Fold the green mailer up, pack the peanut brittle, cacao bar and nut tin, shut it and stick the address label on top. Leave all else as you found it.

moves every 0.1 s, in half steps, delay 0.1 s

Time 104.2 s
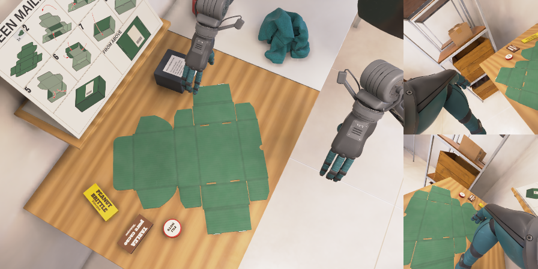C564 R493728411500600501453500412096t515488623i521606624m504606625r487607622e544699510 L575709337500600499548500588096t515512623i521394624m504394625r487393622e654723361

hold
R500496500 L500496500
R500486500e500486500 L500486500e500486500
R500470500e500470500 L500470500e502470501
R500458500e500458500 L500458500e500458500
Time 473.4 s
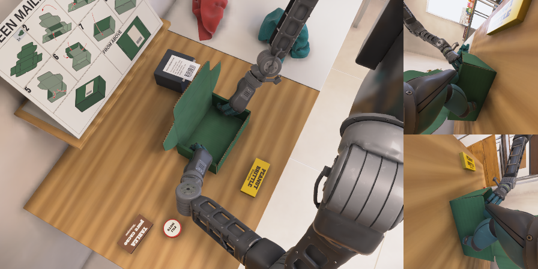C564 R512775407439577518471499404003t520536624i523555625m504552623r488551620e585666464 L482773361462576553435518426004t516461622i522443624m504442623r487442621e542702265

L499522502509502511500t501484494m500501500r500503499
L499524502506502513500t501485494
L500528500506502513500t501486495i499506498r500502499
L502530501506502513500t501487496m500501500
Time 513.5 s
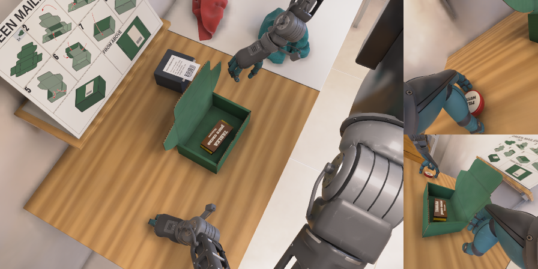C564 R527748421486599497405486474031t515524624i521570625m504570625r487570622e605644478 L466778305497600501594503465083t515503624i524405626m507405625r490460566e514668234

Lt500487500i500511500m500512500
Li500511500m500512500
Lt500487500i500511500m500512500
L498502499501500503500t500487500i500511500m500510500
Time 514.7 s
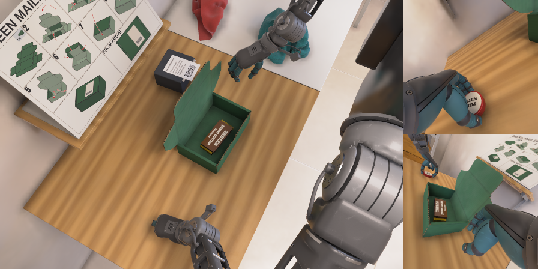C564 R527748421486599497405486474031t515524624i521570625m504570625r487570622e605644478 L466778305497600501594503465052t515491624i523424625m506425625r490460564e514668234

Lt500486499
Li500505499m500505499r500500497
L499502502t500486499
L500490500501500504500
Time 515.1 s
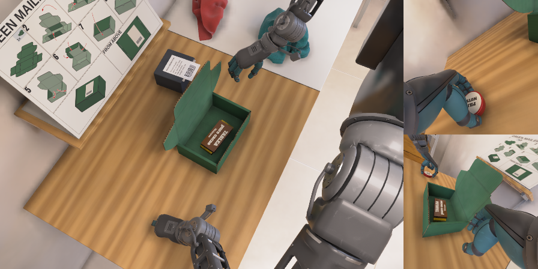C564 R527748421486599497405486474031t515524624i521570625m504570625r487570622e605644478 L466778305497600501594503465051t515491624i523424625m506425625r490460560e514668234

L500472500502500507500r500499497
L500456500502500507500
L500444500504500508500
L502434501505500510500m500506499r500499499
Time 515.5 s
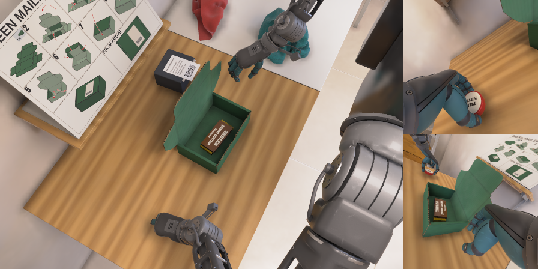C564 R527748421486599497405486474031t515524624i521570625m504570625r487570622e605644478 L466772305494600502594506465051t515490624i524424625m506425625r490459557e515665231

L505426504504502512500
L513428523502506511500
L521438549502510507500
L534458575501516503500e490508511
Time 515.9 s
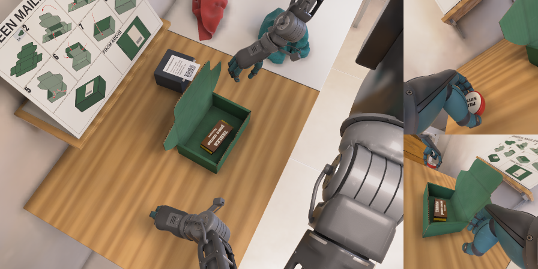C564 R527748421486599496405486474031t515524624i521570625m504570625r487570622e605644478 L468756308485599505592516463051t515490624i524424625m507425625r490458556e515656227

L539478589500520500500
L543488597500522500500
L545490598501522498500
L545490598499522497500
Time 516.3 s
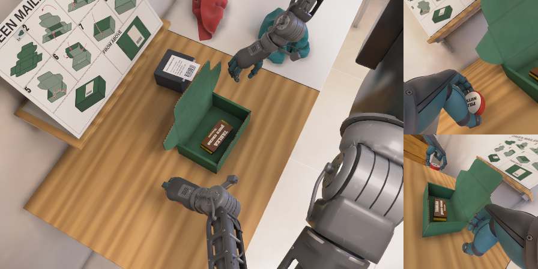C564 R527748421486599497405486474031t515524624i521570625m504570625r487570622e605644478 L477751327486599508585516450051t515490624i524424625m507425625r490458556e513662230

L541492596499520497500e488550547
L541494596499518497500e488552555
L539496596499514496500e491556563
L539502596498508495500e495560570
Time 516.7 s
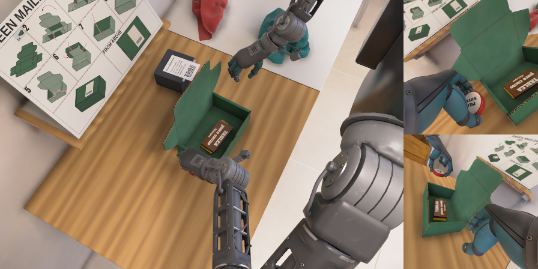C564 R527748421486599497405486474031t515524624i521570625m504570625r487570622e605644478 L487749348489599508578514438051t515490624i524424625m507425625r490458556e512673240

L540506594e499560578
L540506594497502497500
L538506593498500495500
L535506594498500495500
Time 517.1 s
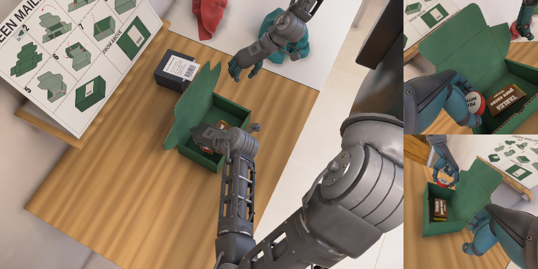C564 R527748421486599497405486474031t515524624i521570625m504570625r487570622e605644478 L495750365492599507576511436051t515490624i524424625m507425625r490458556e512685256

L534508588497500497500
L522504554
L509500518
hold
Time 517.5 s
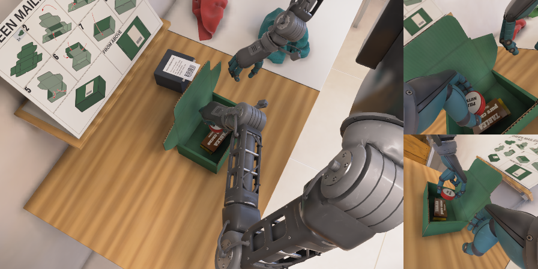C564 R527748421486599497405486474031t515524624i521570625m504570625r487570622e605644478 L502752382494600505577508436051t515490624i524424625m507425625r490458556e515694273

hold
L500526500499500497500e496498505
L498552499498500495500
L499560497
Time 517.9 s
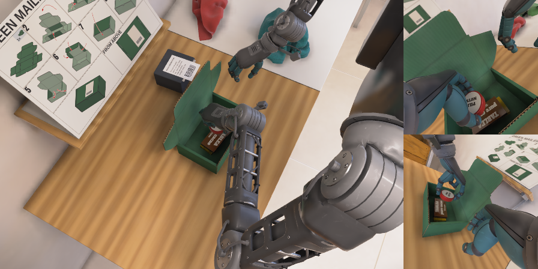C564 R527748421486599497405486474031t515524624i521570625m504570625r487570622e605644478 L502755382495600504577506436051t515490624i524424625m507425625r490458556e514694273

L501556496499500497500
L501544498
L498532499498500499500
L500526500
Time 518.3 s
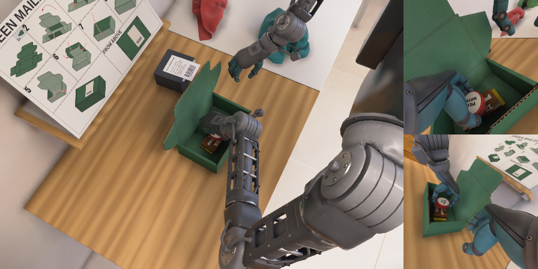C564 R527748421486599497405486474031t515524624i521570625m504570625r487570622e605644478 L501766381497600503577504436051t515490624i524424625m507425625r490458556e517695275

L502524501
L502514501
hold
hold
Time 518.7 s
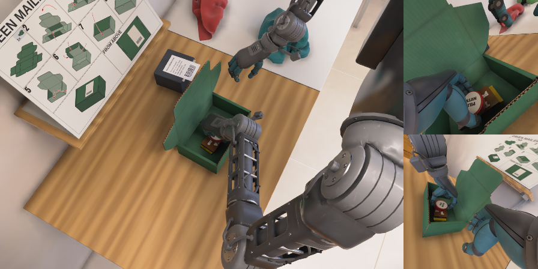C564 R527748421486599497405486474031t515524624i521570625m504570625r487570622e605644478 L502770382497600502577504436051t514490624i524424625m507425625r490458556e518696277

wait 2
Rt500499500i500502501
Rt499492501i501511502m500506501r500495497
Rt499479502i502523502m501518502r501479485
Rt500473500i502527499m501528501r502472467
Rt500472497i502525497m502528499r503476453
Ri501514497m502520498r502490460
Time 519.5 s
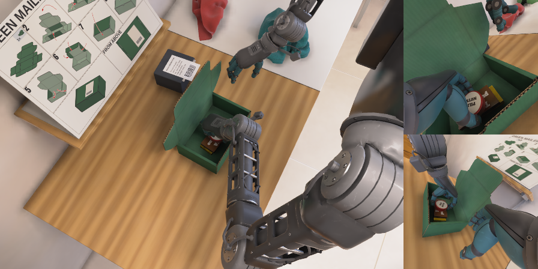C564 R527748421486599497405486474068t515506626i523591627m505586627r488550607e605644478 L502770381497600502577504436051t515490624i524424625m507425625r490458556e518696277

Ri501507498
Rr500500492
Rr500500498
Ri500501500
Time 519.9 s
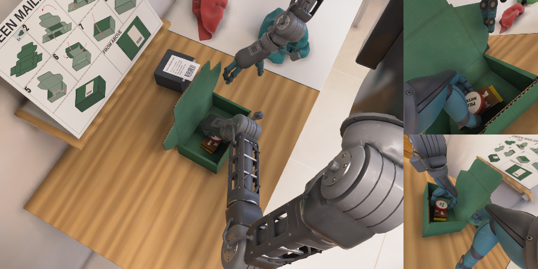C564 R527748421486599497405486474096t515488623i524605624m507606625r490540567e605644478 L502770381497600502577504436051t515490624i524424625m507425625r490458556e518696277

Rt500516501i500485501m500489500 L500502500t501492500i500503500m500504499r500499500
Rt500517501i500484501m500488500 Lt500499500i500501500m500501500r500499500
Rt500515501m500488500 L500502500t500502500i500498500m500498500r500501500
Rt500513500i500489500m500488500 Lt500504500i500496500m500496500r500501500
Rt500515500i500487500m500488500 L500488500502500501500t500508500i500488500m500487500r500501502
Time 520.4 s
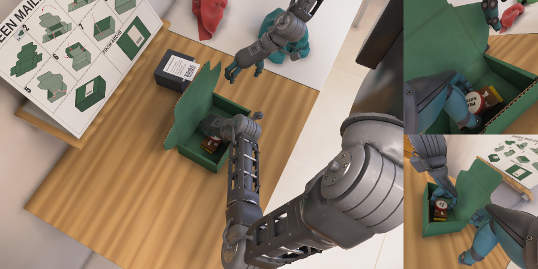C564 R527748421486599497405486474074t515504624i524590625m507594625r490540566e605644478 L501770381497600502577504436053t515491624i524423625m507424625r490457556e518696277

Ri500487500m500488500 L499456502503500503500t500509500i500487500m500486500r500501505e486490487
Rt500504500i500495500m500488500 L497428497502500505500t500503500i500491500m500490500r500502506
Rt500502500i500496500m500495500 L493418489504502506500r500502506
Rt500501500m500495500 L486426472505502504500r500500505
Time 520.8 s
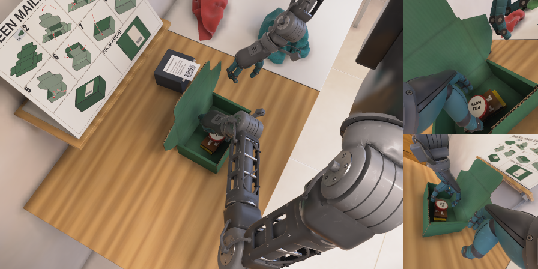C564 R527748421486599497405486474048t515517624i524577625m507582625r490540566e605644478 L501764382495600504577506436073t514499624i524411625m507411626r490459559e516695274

Rt501506499i499495499m500498499r500500499 L480438447504504506500t500498500
Rt500501500i500499500m500498500 L473452425504506506500
Rt501507499i500496499m500496499 L470466409504508506500r500500501e480438404
R498492493501506503500t500498500i500502500m500500501 L465472404506508502500
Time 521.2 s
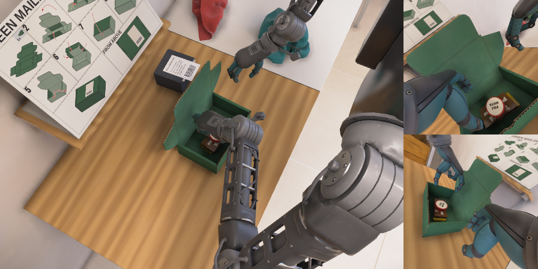C564 R527748421486599497405486474039t515520624i523574625m507575625r490540566e605644478 L497748371491599508574512434072t515497624i524410625m507410625r490459565e512688261

R489472482501518509500i500501500r500500501e501506498 L461472404509504499500
R485458470502528513500e499512497 L460474412515498494500
R484452465501532515500t500498501m500501500e494520494 L461476428519492487500
R484452465501532515500e486524491 L462478443524488481500
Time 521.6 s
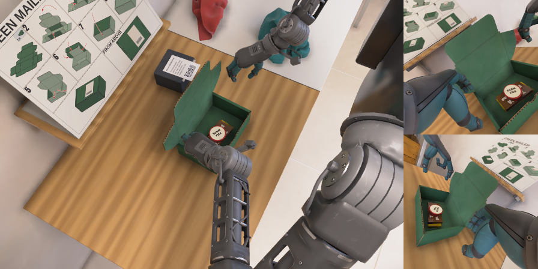C564 R525742418481598499403481485041t515519624i524575625m507575626r490540566e605646478 L489742352492599515573516433072t515497624i524410625m507410625r490460566e510671241

R482452466503530516500e477526488 L464480456524486479500
R482454466503530516500e469530485 L468484464524486479500
R484454467501532515500e464534481 L470486471522484478500
R484452467501532515500e457536477 L473486474522484478500
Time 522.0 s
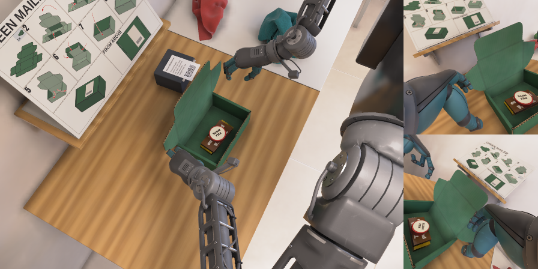C564 R520732411471595507405470507042t515518625i524575625m507575626r490540566e601651475 L482737342504595531581515443072t515497624i524410625m507410625r490460566e510658231

R483452464503530516500e451538471 L472486476522484478500
R481452464503530516500e446540465 L474488476522484478500
R479452463503530516500e443542457 L474488478522484478500
R471450461503530516500e435542448 L474488478522484478500
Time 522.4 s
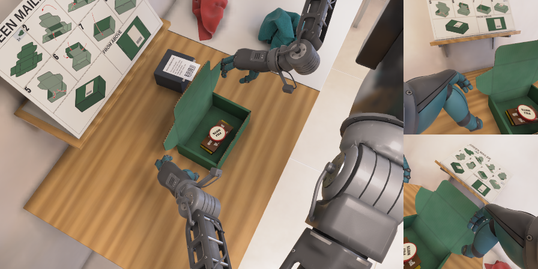C564 R516722404463592516413460528042t515518625i524575625m507575626r490540566e591659470 L476734338515587547589509455072t515497624i524410625m507410625r490460566e511652227

R459446454502528513500e428538439 L474488476522484478500
R447448452502524511500e426530437 L479492480518488483500
R440456454502516507500e431518441 L489496490510494491500
R436462457501508504500e439506450
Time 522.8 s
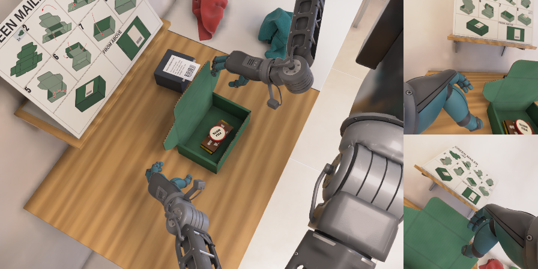C564 R509712397459588524423452542042t515518625i524575625m507575626r490540566e576667458 L472732334522577561594501465072t515497624i524410625m507410625r490460566e513649225

R431466460e445496456
R443474468
R470488483
hold
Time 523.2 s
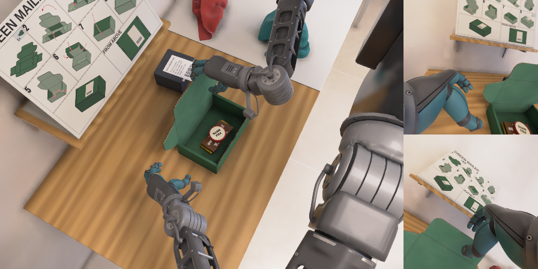C564 R495704388458587527427450546042t515518625i524575625m507575626r490540566e564667448 L471731334523574563594500466072t515497624i524410625m507410625r490460566e513648225

hold
R502500501
R492504504
R476512515499500497500
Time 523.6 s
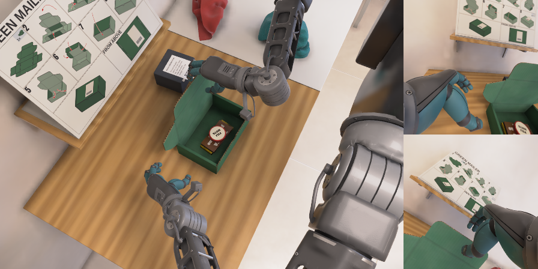C564 R493703387458587527427450546042t515518625i524575625m507575626r490540566e564667448 L471731334523574563594500466072t515497624i524410625m507410625r490460566e513648225

R468520521496500492500
R473528518493500489500
R482534511491500489500
R489536507492500487500e502502501
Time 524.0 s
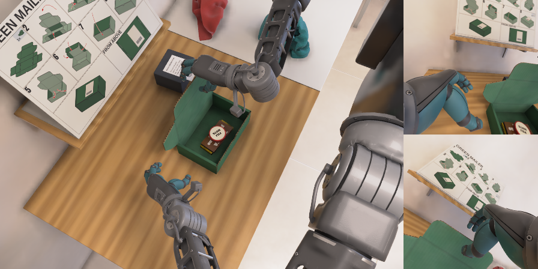C564 R488707391462589524425455548042t515518625i524575625m507575626r490540566e565667449 L471731334523574563594500466072t515497624i524410625m507410625r490460566e513648225

R492530504493500489500
R497516501
hold
hold
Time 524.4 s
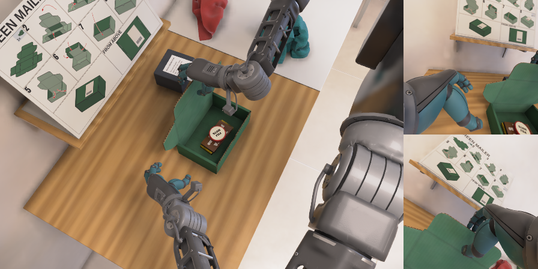C564 R486714391468593520422462550042t515518625i524575625m507575626r490540566e565668449 L471731334523574563594500466072t515497624i524410625m507410625r490460566e513648225

hold
Rt500506500i500496501m500494500
hold
Rt500506500i500495500m500494500
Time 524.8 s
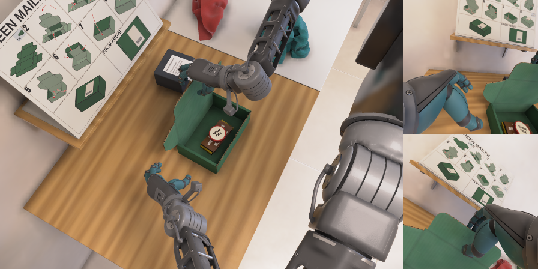C564 R486714391468593520422462550037t515521625i524573626m507573626r490540566e565668449 L471731334523574563594500466072t515497624i524410625m507410625r490460566e513648225

Rt500505500i500493500m500494500
Rt500505500i500493500m500494500
Rt500505500i500494500m500494500
Rt500505500i500493500m500494500
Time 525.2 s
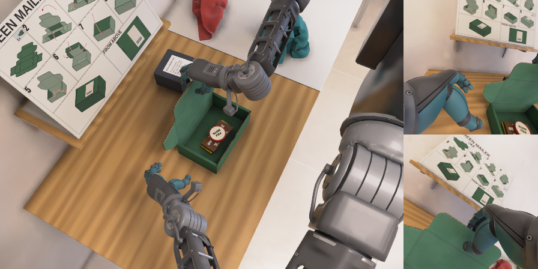C564 R486714391468593520422462550023t515527625i524565626m507565626r490540566e565668449 L471731334523574563594500466072t515497624i524410625m507410625r490460566e513648225

Rt500505500i500493500m500494500
Rt500505500i500494500m500494500
Rt499505500i500493500m500494500
Rt499505500i500493500m500494500
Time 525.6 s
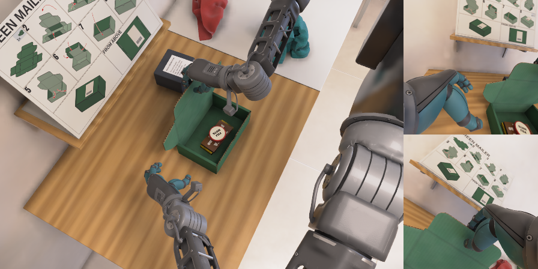C564 R486714391468593520422462550010t516533625i524558626m507558626r490540566e565668449 L471731334523574563594500466072t515497624i524410625m507410625r490460566e513648225

Rt500506499i500493499m500494499
Rt500506499m500495499
Rt501505498i499496498
Rt502518493i497491496m499493496r500500497
Rt504529486i496485493m498487492
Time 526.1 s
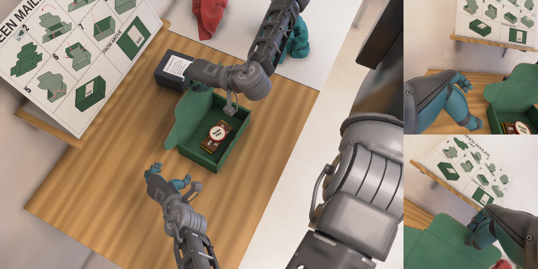C564 R486714391468593520422462550001t515537625i524552625m507552626r490540566e565668449 L471731334523574563594500466072t515497624i524410625m507410625r490460566e513648225

Rt504533484i495483493m498485491r500500497
Rr500500497
Ri492485493r500500497
Rt504532484r500500497
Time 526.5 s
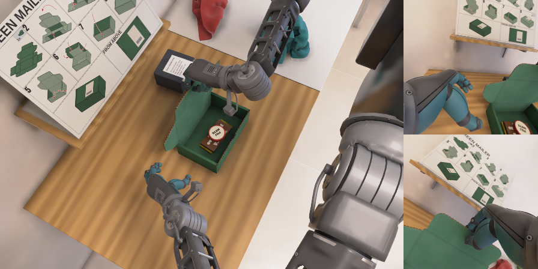C564 R486714391468593520422462550000t515538624i527550625m506551625r490540562e565668449 L471731334523574563594500466072t515497624i524410625m507410625r490460566e513648225

Rr500500497
hold
Ri496484492r500501497
R497498501
hold
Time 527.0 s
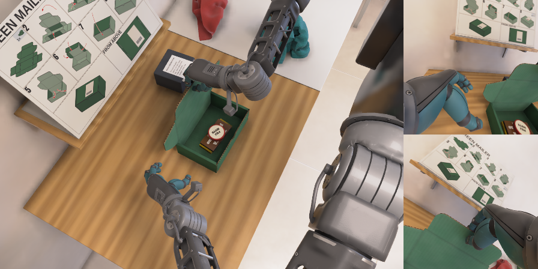C564 R486714391468593520422462550000t515539624i523551625m506551625r490541558e565668449 L471731334523574563594500466072t515497624i524410625m507410625r490460566e513648225

Rr500501499
hold
hold
R511500493508500513500r499501499
R524504485516500527500
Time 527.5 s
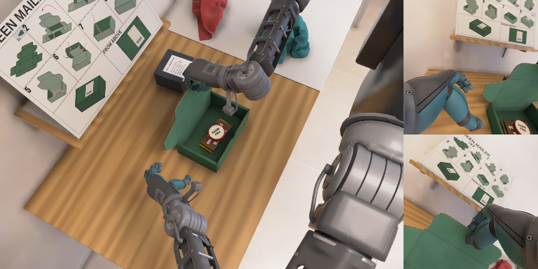C564 R486713391467592521422461550000t515539624i523551625m506551625r490542557e565668449 L471731334523574563594500466072t515497624i524410625m507410625r490460566e513648225

R535510478521498532500
R535512478521498532500e497518478
R524514485518500529500e493514478
R508514494514500526500
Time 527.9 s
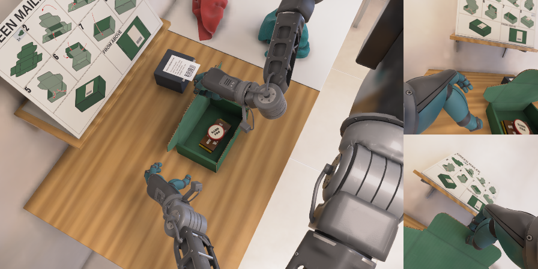C564 R492715388448579533433438542000t515539624i523551625m506552625r489543556e566672445 L471731334523574563594500466072t515497624i524410625m507410625r490460566e513648225

R492518504514500526500
R482524511515500524500e505520480
R477532513514500522500t504529485m498484490e513528481
R477538513513500519500e511528480
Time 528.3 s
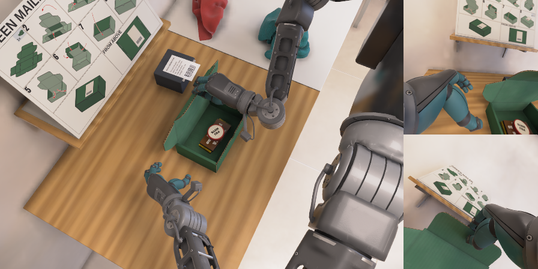C564 R490717389435564541447423534000t514541623i523552626m506553626r489543556e565674442 L471731334523574563594500466072t515497624i524410625m507410625r490460566e513648225

R479540512513500519500t504527486i496481491e512530477
R481542513513500517500e519534475
R484544509511500517500e522536472
R487544508510500514500e523536470
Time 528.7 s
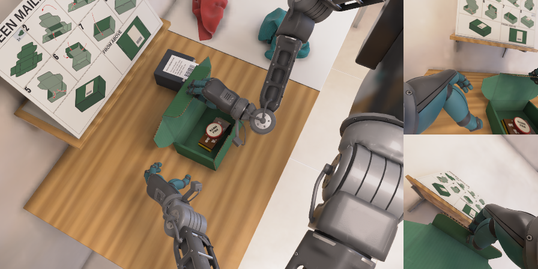C564 R485723392426549546459413526000t514541623i522552626m508552625r489543556e568681437 L471731334523575563594500466072t515497624i524410625m507410625r490460566e513648225

R489540507508500513500e524534468
R492540506508500513500e522532467
R497536503507500511500t504530485i498483492e519526470
R502530501505500504500e514520477
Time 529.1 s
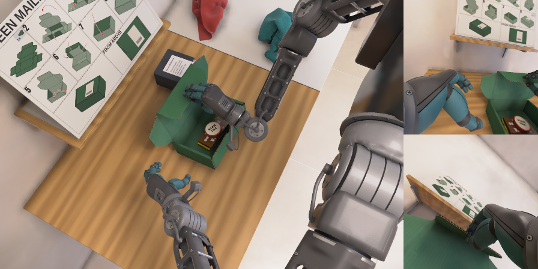C564 R483729393421535550471406520000t514539624i521552626m508553625r489543556e572688430 L471731334523574563594500466072t515497624i524410625m507410625r490460566e513648225

R504524499503500499500
hold
hold
hold
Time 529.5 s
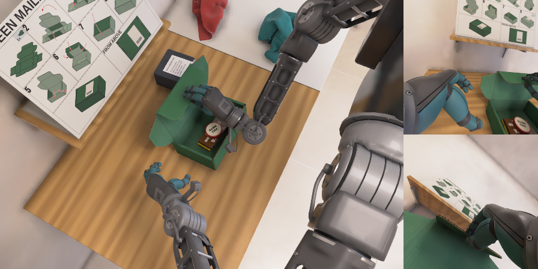C564 R483730393419531550474405517000t515539624i522553626m508554625r489543556e573690426 L471731334523574563594500466072t515497624i524410625m507410625r490460566e513648225

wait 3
R504506499494500487500t503529486m497482490
R507498498491500482500
R510492497489500482500
R511488498491502482500
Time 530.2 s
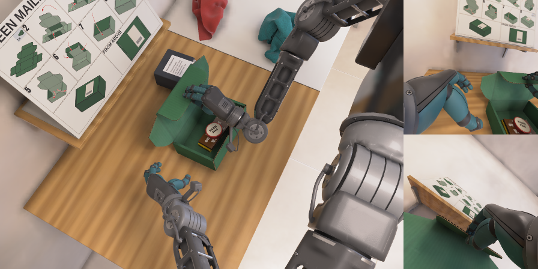C564 R483729393420534550472406519000t514539624i522552626m507553625r489543556e573689429 L471731334523574563594500466072t515497624i524410625m507410625r490460566e513648225

R511486498491502482500
R512486496491500482500
R515488494491500482500
R515488494493502485500
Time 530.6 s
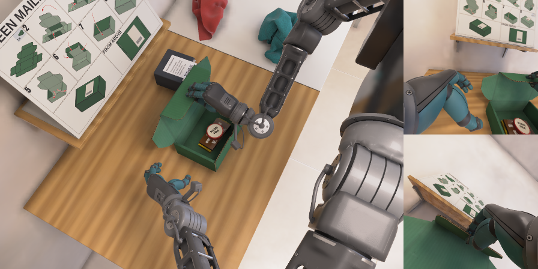C564 R485725391425546547461411525000t513539624i521551625m506552624r489543556e575688433 L471731334523574563594500466072t515497624i524410625m507410625r490460566e513648225

R515488493493502485500
R515488493493500485500
R517490493493500485500
R515494493494500487500
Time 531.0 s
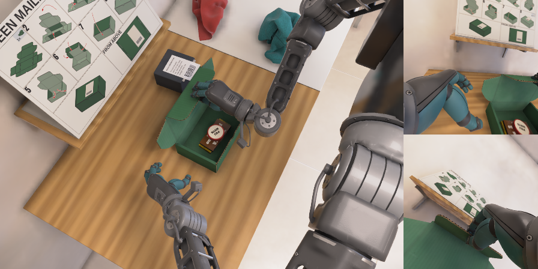C564 R489722389429556544453417530000t513539624i521551625m506551624r489543556e577688436 L471731334523574563594500466072t515497624i524410625m507410625r490460566e513648225

R510498495496500492500
hold
hold
hold
